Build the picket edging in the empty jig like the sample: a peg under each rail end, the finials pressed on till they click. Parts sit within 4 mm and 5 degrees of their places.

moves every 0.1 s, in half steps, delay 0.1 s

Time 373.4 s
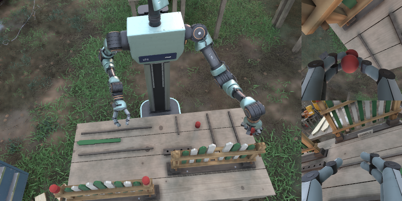C555 R436780402515548414403525498038t500472645i512527646m488526646e401750528 L629767378524597500422520559018t500516645i512481647m488481647e597739450

L549396458499524507500t500481491i500518493m500518493
L533394452498528511500t500484493i500516494m500516494
L513400447496528513500
L492416447496528513500
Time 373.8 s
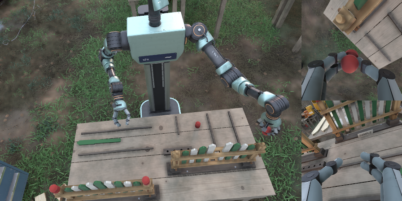C555 R436780402515548414403525498038t500472645i512527646m488526646e402750528 L637746367516599495433514573018t500516645i512481647m488481647e599720438

L478436450496524513500
L472458459496520510500
L477478469497514506500
L486494479499508504500
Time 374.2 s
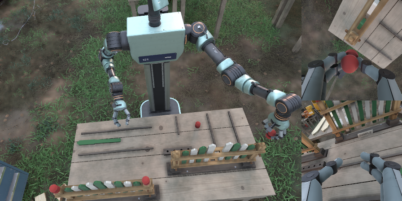C555 R436780402515548414403525498038t500472645i512527646m488526646e402750528 L632737358507599492444511582018t500516645i512481647m488481647e595707430

L492502490
hold
hold
hold
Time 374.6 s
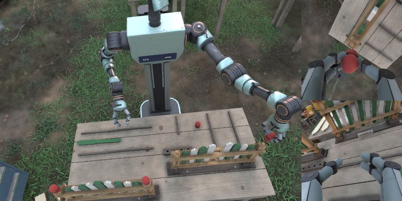C555 R436780402515548414403525498038t500472645i512527646m488526646e401750528 L631737356506599492445510583018t500516645i512481647m488481647e595705429

L490504493
L481514485501500501500
L478522483504500501500
L481526488t500485494
L488524495
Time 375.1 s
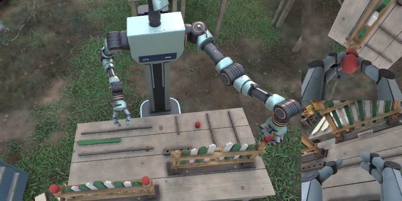C555 R436780402515548414403525498038t500472645i512527646m488526646e401750528 L628741353505600494444508583018t500516645i512481647m488481647e592703427

L494518500
L500514503
L500512503
L500506503
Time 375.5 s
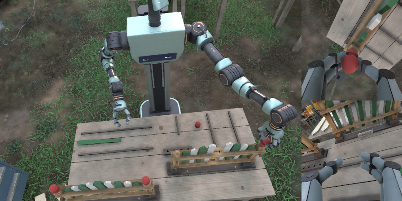C555 R436780402515548414403525498038t500472645i512527646m488526646e401750528 L627745353506600493444509583018t500516645i512481647m488481647e591705427

hold
hold
L499504504
L497510506501500501500
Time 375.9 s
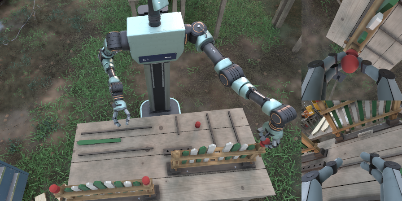C555 R436780402515548414403525498038t500472645i512527646m488526646e401750528 L627746353506600494444508583018t500516645i512481647m488481647e591705427

L497514503
L499512501
L497514503
L499520504t500483493i500517493m500518493
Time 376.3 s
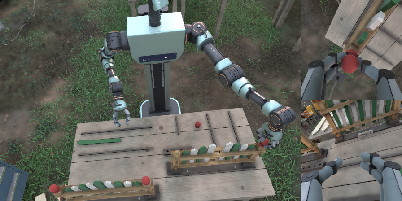C555 R436780402515548414403525498038t500472645i512527646m488526646e401750528 L627748353505600494444508583018t500516645i512481647m488481647e591705427

L499524504t500479490i500518493
L500524503t500477489i500520492m500520492
L500526503
L500522503t500477489i500521492
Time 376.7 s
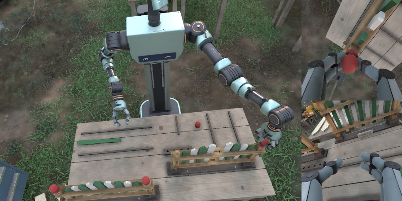C555 R436780403515548414403525498038t500472645i512527646m488526646e402750528 L627749353506600493444509583017t500515644i512480647m488481647e591706427

L500510506t500477488m500522491
L502496504t500476488i500522491
L500494503
L499494504
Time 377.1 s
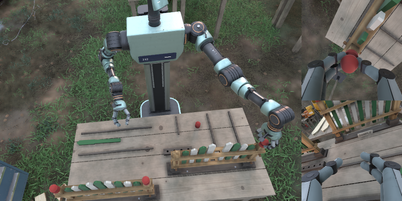C555 R436780402515548414403525498038t500472645i512527646m488526646e402750528 L627749352505600494444508583017t500515644i512480647m488481647e591705427

Lt500481492i500517494m500517494
Lt500484493i500516494m500516494
hold
Lt500482492i500517494m500517494
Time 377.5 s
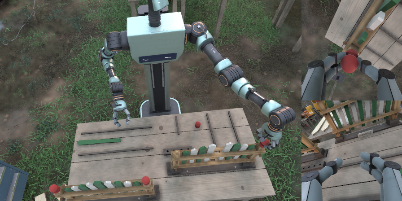C555 R436780402515548414403525498038t500472645i512527646m488526646e401750528 L627749353505600494444508583018t500516644i512480647m488481647e591706427

Rt500496500i500505500m500505500 Lt500487495i500512496m500512496
Lt500496499i500504499m500504499
Lt500501500i500499500m500499500
Lt500502500i500498500m500497500
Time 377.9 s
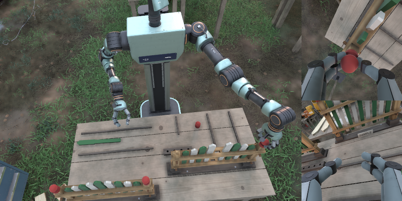C555 R436780402515548414403525498045t500469645i512530646m488530646e401750528 L627748353505600494444508583019t500516645i512480647m488481647e591705427

Lt500503500i500496500m500496500
Lt500505500i500495500m500495500
Lt500515500i500487499m500489499
Li500491499
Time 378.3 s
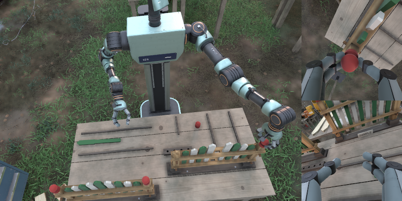C555 R436780402515548414403525498046t500468645i512531646m488531646e401750528 L627748353505600494444508583028t500521645i512475647m488476647e591705427

hold
Li500499500
R497500500 L497496503m500499500
R491508498507504498500 L497490503
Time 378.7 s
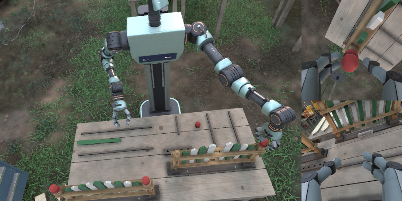C555 R436780402515548414403525498046t500468645i512531646m488531646e401750528 L627748353505600494444507583048t500533645i512468646m488468646e591705427

R482518490514508496500 L500482503
R466530480525514493500 L500472503
R449540473535522491500 L499464504
R429548468542532489500 L497454503
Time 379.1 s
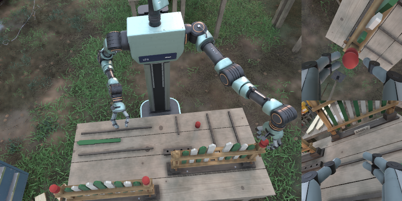C555 R432785399510559420404528508046t500468645i512531646m488531646e395752518 L627744353505600494444508583048t500533645i512468646m488468646e591703427

R413554465548540489500 L497448500497500497500
R403552467548546489500 L498454493491502492500
R396548468548548489500 L499464489485504484500
R390544473546552488500 L495478490481506480500
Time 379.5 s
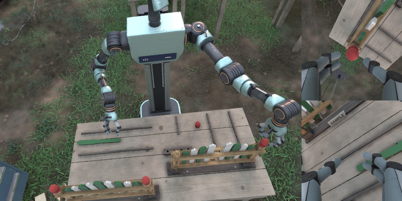C555 R413797392496582443415527545047t500468645i512531646m488531646e387752498 L627735351509599490446513583048t500533645i512468646m488468646e591703427

R387540479542554487500 L486494495479508478500
R383534483539556484500 L476506503478510477500
R381528489537556483500 L468512512479512478500
R379520496532556483500 L460516520479514481500
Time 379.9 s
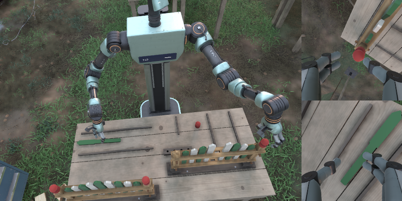C555 R388806388490596474443516581047t500468645i512531646m488531646e381748481 L624734350524594474455534582048t500533645i512468646m488468646e590722432

R383516504528556484500 L452518526479514481500
R386512513521552486500 L443524540478514483500
R399512516516546488500 L434530549479516484500
R419512518511536494500 L427536560480520487500
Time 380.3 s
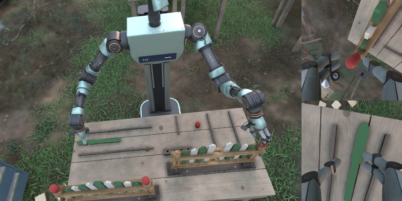C555 R364809390496600495479504598047t500468645i512531646m488531646e378742470 L613739356532585457469552579048t500533645i512468646m488468646e588741445

R440512516508526497500 L421540566480522490500
R462514512504514498500 L419546575483522492500
R485514508500506500500 L420548579483520495500
R496508504 L421552582483520498500
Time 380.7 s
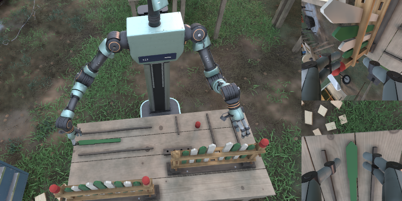C555 R353813392499600501495499600047t500468645i512531646m488531646e378740467 L597748370530575441485565575048t500533645i512468646m488468646e583758467

L423554582485520502500
L429560579487518505500
R501498501 L433566574488516508500
L441570568489514509500
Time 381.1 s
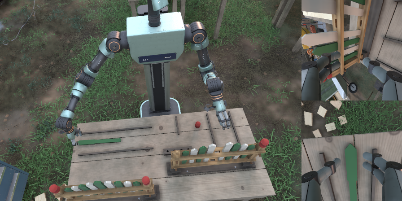C555 R353814393499600500496500600047t500468645i512531646m488531646e378740467 L582758384522569431494572569048t500533645i512468646m488468646e578765487

L449568562492512509500
L463560553493508507500
L472550542495506506500
L482536532496504504500
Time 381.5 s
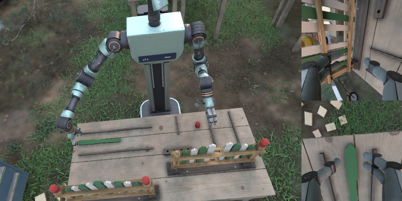C555 R353814393498600500496500600047t500468645i512531646m488531646e378741467 L570773398512565425495576564048t500533645i512468646m488468646e567766517

L490522520497502503500
L496510513
hold
hold
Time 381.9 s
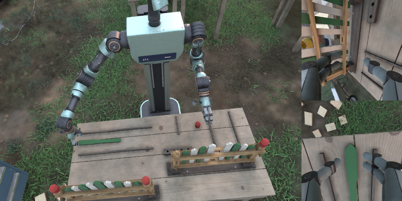C555 R353814393498600500496500600047t500468645i512531646m488531646e378741467 L568777401510563423494577563048t500533645i512468646m488468646e565765522

L501500501
hold
hold
R501496501
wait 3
R503506500
R503518500501502501500
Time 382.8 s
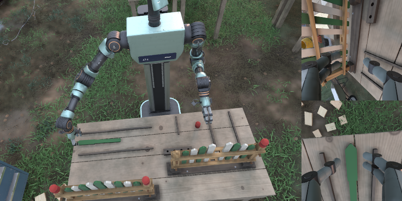C555 R353814392498600500496500600047t500468645i512531646m488531646e378741467 L568777401510564423494577563048t500533645i512468646m488468646e565765522

R503536500
R503546500
R503542500
R501532501
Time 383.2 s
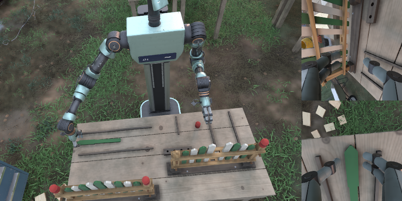C555 R353822392498600501497499600047t500468645i512531646m488531646e383744463 L568777401510564423494577563048t500533645i512468646m488468646e565765522

R501518501
R500510503
hold
hold
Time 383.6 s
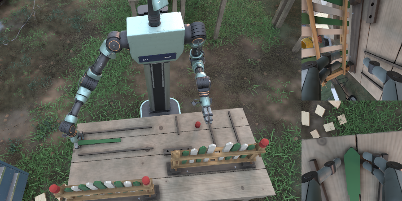C555 R353825392498600501497499600047t500468645i512531646m488531646e384744462 L568777401510564423494577563048t500533645i512468646m488468646e565765522

Rt500499501m500500501
hold
Rt500503501i500496501m500497501
Rt500511500i500488500m500488500
Rt500512500i500488500
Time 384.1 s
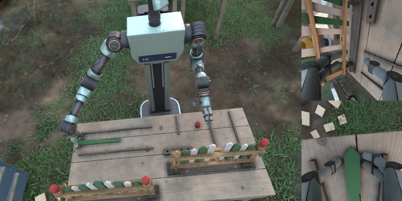C555 R353825392498600501497499600041t500470646i512528647m488530647e384744462 L568777401510564423494577563048t500533645i512468646m488468646e565765522

Rt500505499i500497499m500496499
Rt500513495i500491497m500491497
Rt500521491i500484494m500486495
Rt500523491i500482494m500484495
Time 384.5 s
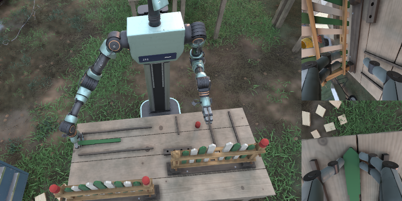C555 R353825392498600500497500600029t500477644i512522646m488523646e384745462 L568777401510564423494577563048t500533645i512468646m488468646e565765522

R502498504
R502490504
R500478503
R500466503i500482494m500484495
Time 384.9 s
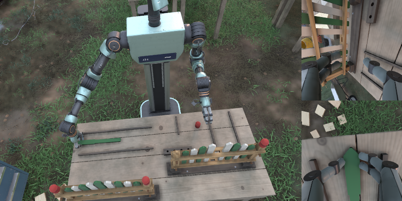C555 R353824392498600501497499600028t500477644i512522646m488523646e383744463 L568777401510564423494577563048t500533645i512468646m488468646e565765522

R501454501
R504446501
R501434501
R504428501501500499500
